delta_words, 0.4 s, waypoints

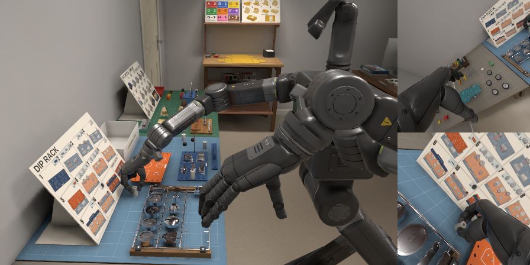R -234 656 941, 0 100 0, -97 0 -23, 10, tips 15 32 124, 24 57 125, 6 58 125, -10 40 61, -21 40 55. L 73 317 393, 0 100 0, 100 0 -3, 96, tips 15 12 123, 21 -106 124, 4 -106 125, -13 -107 122, -28 -104 102. Base. Camera 687, 0 42 91, 100 0 0

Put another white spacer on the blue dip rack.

R right 2 up 14 away 4 close 10t500511497i499495498m500494498r500500497l500500497 L right 0 B500500500
